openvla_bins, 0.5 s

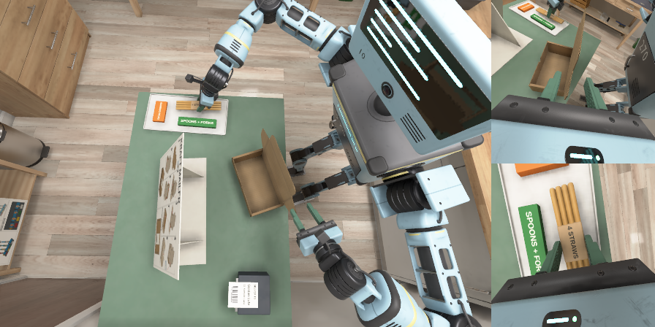R -205 -264 993, -47 25 85, -1 -96 27, 44. L 170 143 676, -30 -61 73, 94 -31 12, 44. Base. Camera 1770, 5 -28 -96

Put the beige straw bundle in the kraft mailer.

154 131 90 132 108 60 98 128 128 128 128 128 128 103 128 128 128
